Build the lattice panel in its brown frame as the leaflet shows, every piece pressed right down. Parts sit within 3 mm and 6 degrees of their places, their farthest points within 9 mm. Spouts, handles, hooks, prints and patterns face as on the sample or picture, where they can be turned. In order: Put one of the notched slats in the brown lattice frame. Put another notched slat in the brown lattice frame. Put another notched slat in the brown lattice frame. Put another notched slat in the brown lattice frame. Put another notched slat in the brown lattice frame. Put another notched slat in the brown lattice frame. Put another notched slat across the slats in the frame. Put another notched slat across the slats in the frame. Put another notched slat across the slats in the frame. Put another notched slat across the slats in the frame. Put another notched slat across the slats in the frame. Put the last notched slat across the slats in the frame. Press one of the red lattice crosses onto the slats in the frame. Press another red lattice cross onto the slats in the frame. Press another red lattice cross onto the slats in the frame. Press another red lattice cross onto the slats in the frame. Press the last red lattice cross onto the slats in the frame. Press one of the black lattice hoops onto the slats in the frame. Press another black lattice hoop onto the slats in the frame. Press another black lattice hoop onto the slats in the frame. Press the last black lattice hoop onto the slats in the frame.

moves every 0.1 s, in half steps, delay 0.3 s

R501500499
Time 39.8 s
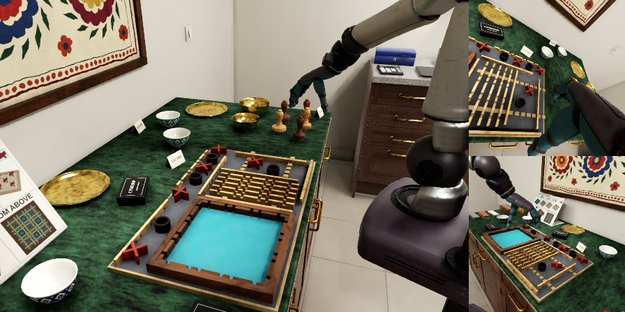C527 R557587506500600500424500565096t515488623i521606624m504606625r487607622l472604602e605497415

hold
Ri501500500r500489501l500498501
Ri502500500m501500500r500458494l502476507
Rm502500500r502436467l506446496
Rm502500500r503448447l507438468
Ri501500500r502476454l504461454
Rr501496475l502487462
Rr500500493l500501484
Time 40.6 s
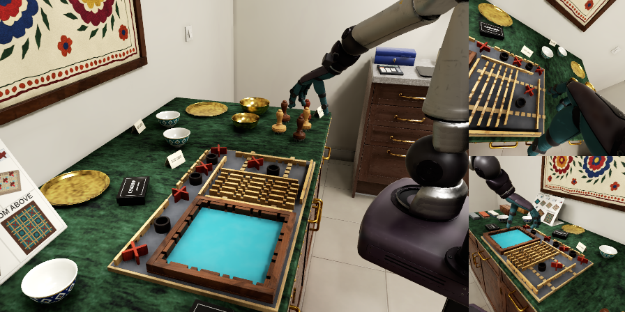C527 R557587506500600500424500565096t515488623i523605624m505606625r488565615l474579609e605497415

Rl501500495
Rr500500498 B500497505
Rl500500498 B502490517
B503480534
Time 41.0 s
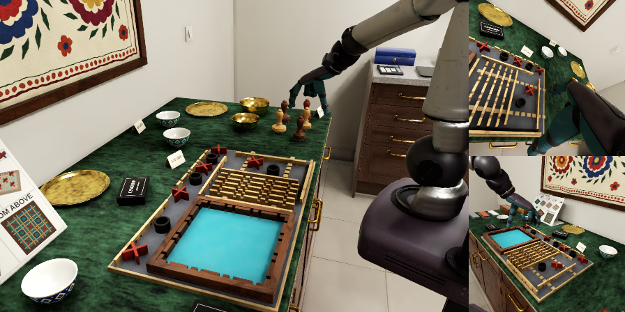C527 R557587506500600500424500565096t515488623i524605624m506606625r490540568l478539562e605497415

R504500505l500500499 B505471550
B507464561
B508461567
B508460569
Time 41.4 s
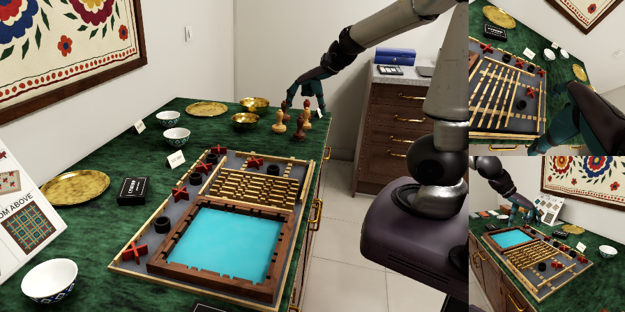C527 R554587505500600500421500561096t515488623i524605624m506606625r490540566l478539560e606497418

B507463565
B506468556
B505476542
B503486526
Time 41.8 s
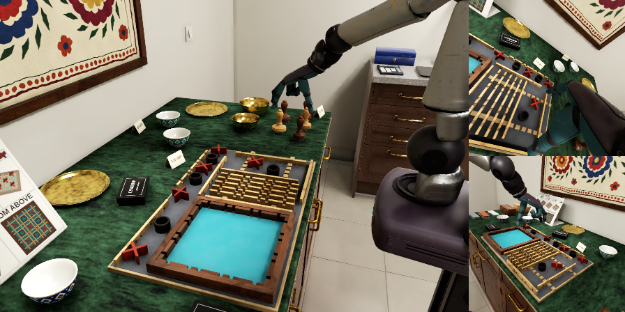C527 R543587507500600500411500545096t515488623i524605624m506606625r490540566l478539560e611497430

hold
hold
hold
hold
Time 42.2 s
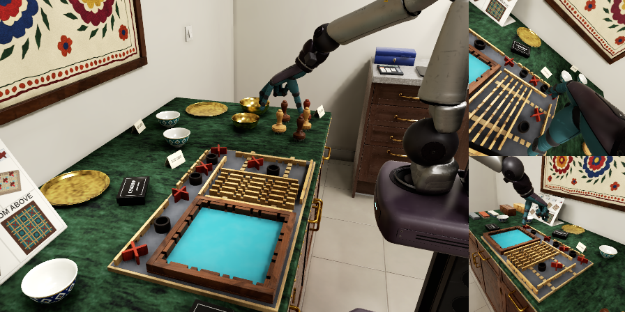C527 R536587506500600500406500533096t515488623i524605624m506606625r490540566l478539560e613497438

hold
hold
hold
hold
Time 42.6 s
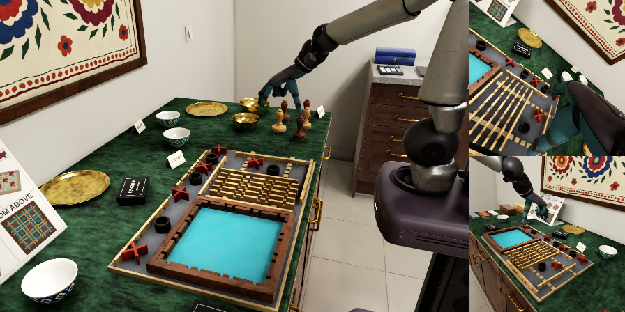C527 R535587505500600500405500532096t515488623i524605624m506606625r490540566l478539560e613497438

R502496499
R502488499e500488500
R502474499e500474500
R503460501e498460501
R503450501e500452500
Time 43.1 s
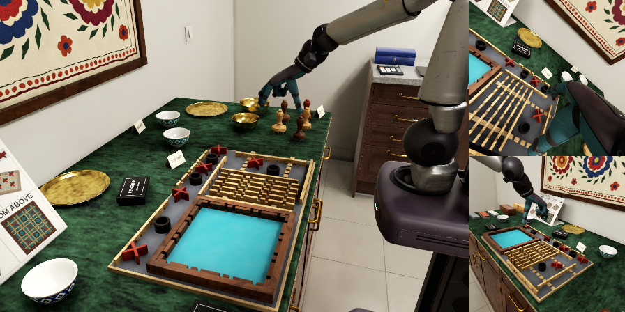C527 R536587506500600500405500532096t515488623i524605624m506606625r490540566l478539560e613497438

R503438501e504448499
R500436500e504446499
R500436500e504446499
R502442499e502446499
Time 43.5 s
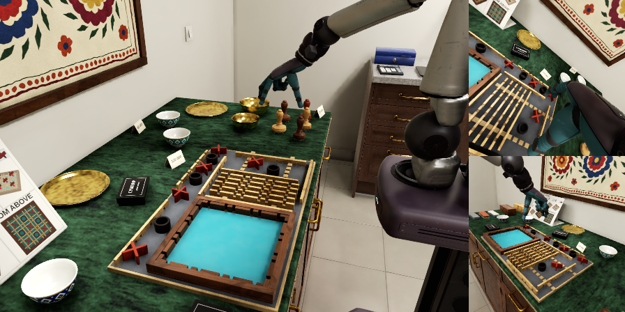C527 R536581506500600500405500532096t515488623i524605624m506606625r490540566l478539560e613492438

R502444499e502446499
R502448499e500446500
R502448499e500446500
R502446499e500446500
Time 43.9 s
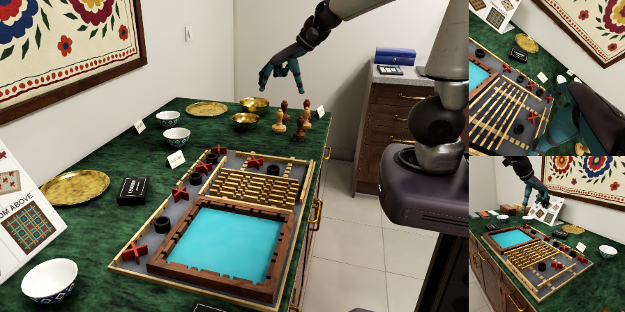C527 R536570506500600500405500532096t515488623i524605624m506606625r490540566l478539560e614483438

R503448501e498446501
R502448499e498446501
R503448501e498446501
R502444499e500446500
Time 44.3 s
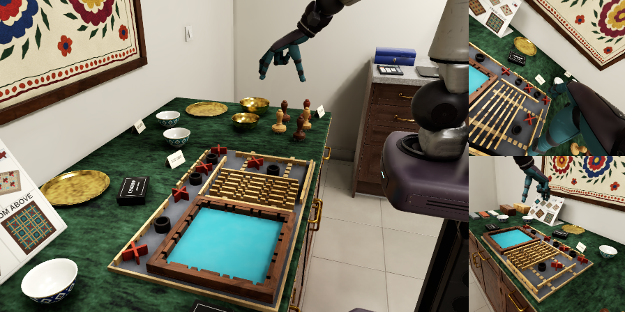C527 R536561506500600500405500532096t515488623i524605624m506606625r490540566l478539560e614474438

R500444500e500446500
R500446500e500446500
R503446501e500446500
R503446501e500446500
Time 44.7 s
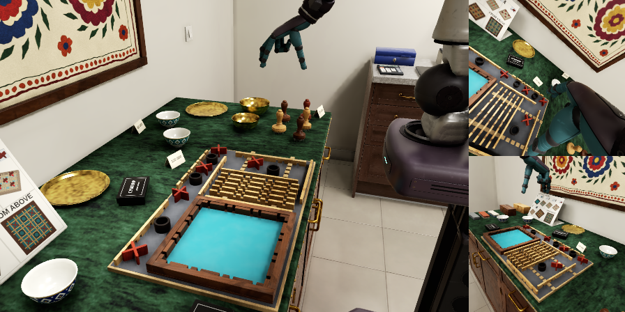C527 R536552506500600500405500532096t515488623i524605624m506606625r490540566l478539560e614465438

R502448499e500446500
R502454499e496446501
R502464499e492452503
R503478501e494468502
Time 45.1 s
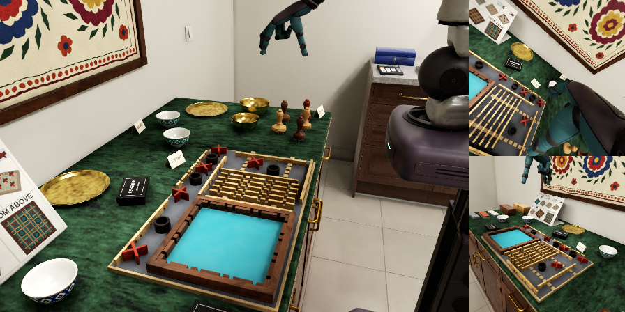C527 R536544506500600500405500533096t515488623i524605624m506606625r490540566l478539560e614455438

hold
hold
hold
R502500499t500501500i500499500m500499500
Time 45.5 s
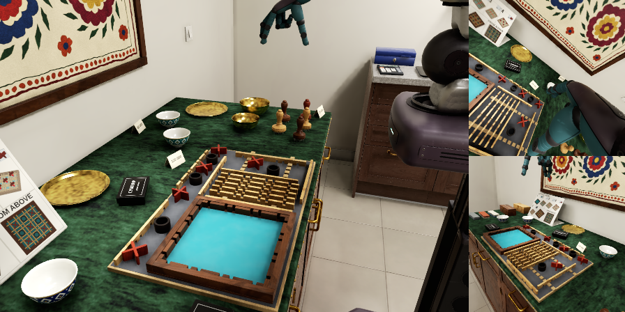C527 R536537506500600500405500532096t515488623i524605624m506606625r490540566l478539560e613447438

R498516494500498500500t500512501i500485501m500488500
R493538488500496500500i500485501
R487562481500486500500t500514501i500487500m500488500
R483580477500478500500t500511500i500489500m500488500
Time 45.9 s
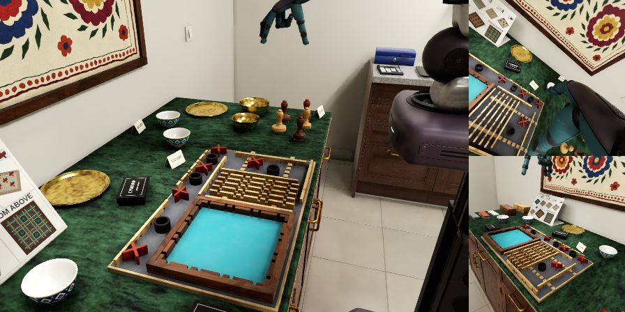C527 R536537506500600500405500532096t515488623i524604625m506606625r490540566l478539560e613447438

R481588477500468500500t500512500i500488500m500488500
R480588475500460500500t500513500i500488500m500488500
R481586477501456502500t500512500i500488500m500488500
R481584477501454502500t500510500i500488500m500488500
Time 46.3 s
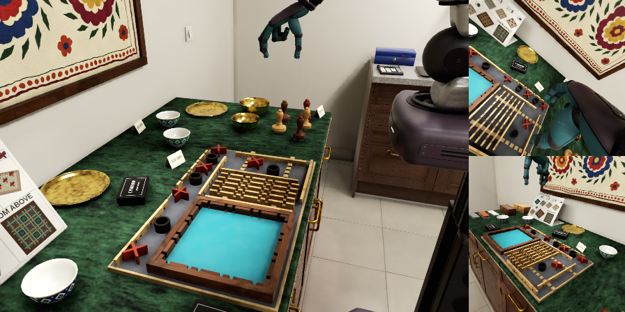C527 R533547502500600500403500524067t515505624i524586625m506589625r490540566l478539560e607447440

R483582477501456502500t500509500i500488500m500488500
R483582477500456500500t500509500i500489500m500488500
R485582476500454500500t500510500i500494500m500489500
R483582477500454500500t500510500i500496500m500494500
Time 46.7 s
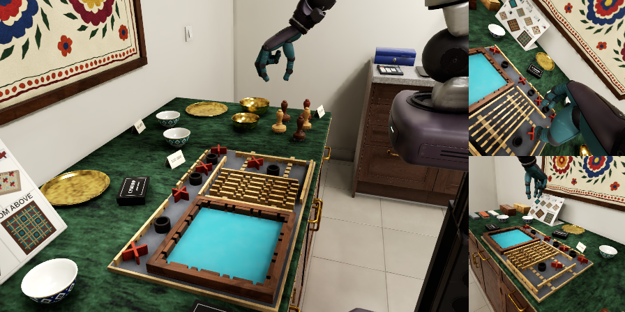C527 R529562498500600500400500499038t515519624i524570626m506574625r490540566l478539560e594450448

R485582476499454503500t500504500m500496500
R483582477499456503500t500504500
R485582476499456503500t500504499i500497499m500496499
R483582477500456500500t500501500i500499500m500499500
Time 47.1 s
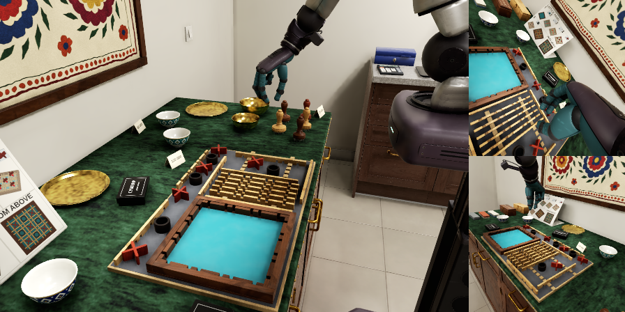C527 R526576494501600500404501473017t515530625i524562626m506562626r490540566l478539560e582456457

R483582477500454500500t500501500
R482582475500454500500i500501500
R483582477501456502500m500501500
R485582476501456502500
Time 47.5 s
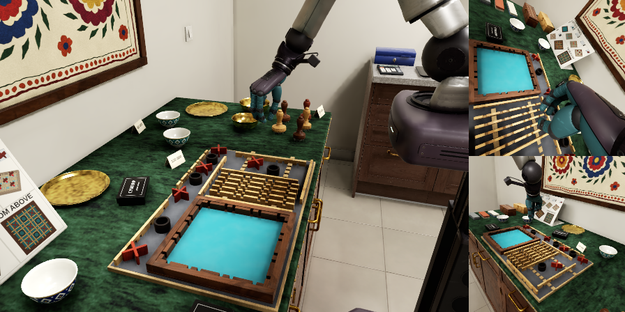C527 R523590491500600500414500449012t515533624i524560625m506560625r490540566l478539560e571464466

R485582476500456500500
R483582477500456500500
R482582475500454500500
R482584475500456500500
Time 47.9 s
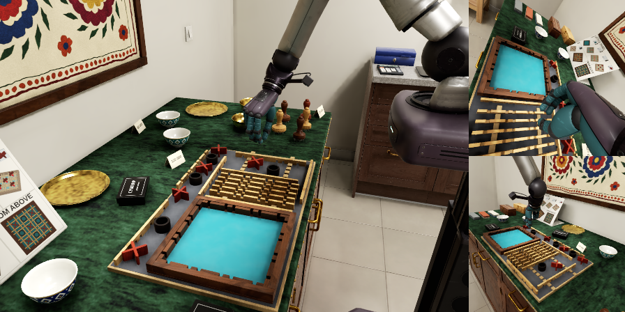C527 R520603487500600500428500431013t515533624i524561625m506561625r490540566l478539560e561475472

R482586475500458500500
R482586475500462500500
R483578478501470502500
R486568480501480502500e472564510
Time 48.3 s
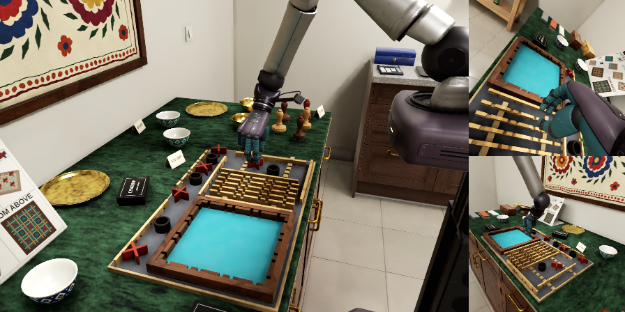C527 R516619482500600500451500413013t515533624i524561625m506561625r490540566l478539560e552488476

R490552485
R494536489
R498520494
hold
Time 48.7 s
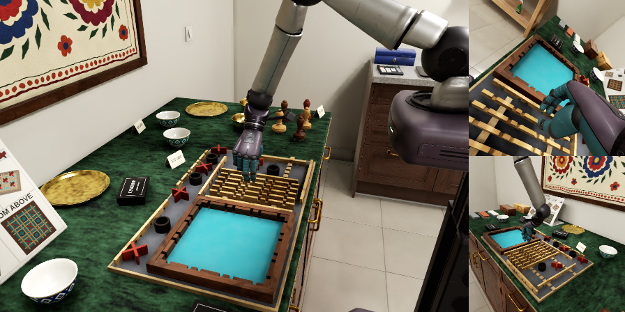C527 R513632479500600500467500406013t515533624i524561625m506561625r490540566l478539560e544500477

hold
hold
hold
hold
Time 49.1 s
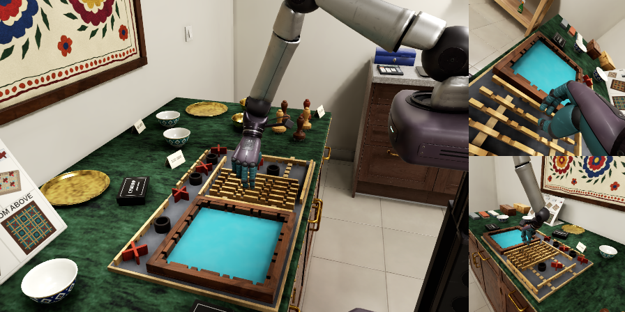C527 R512636478500600500467500406013t515533624i524561625m506561625r490540566l478539560e543504478

hold
R502496499
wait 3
R503518501
R503536501
R503552501
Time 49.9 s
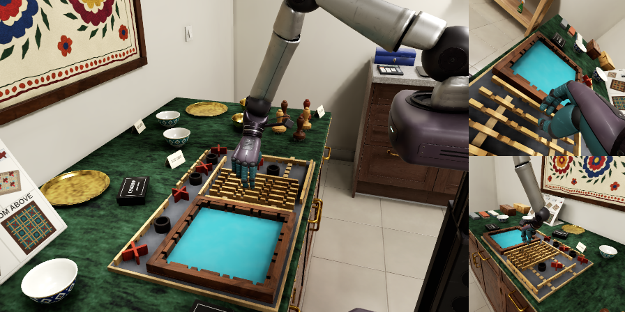C527 R512635478500600500467500406013t515533624i524561625m506561625r490540566l478539560e543504478

R500554500
R500548500500498500500
R500538500
R502522499
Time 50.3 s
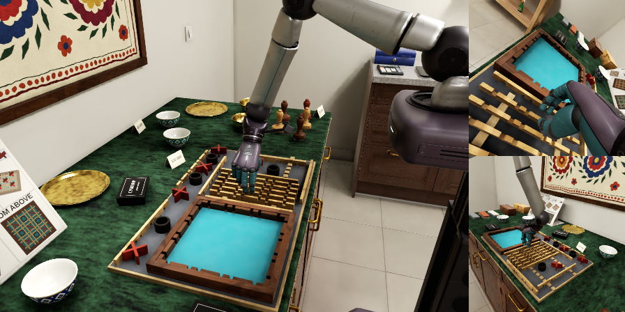C527 R512641478500600500467500406013t515533624i524561625m506561625r490540566l478539560e542508479

R504510499500500500500
hold
hold
hold
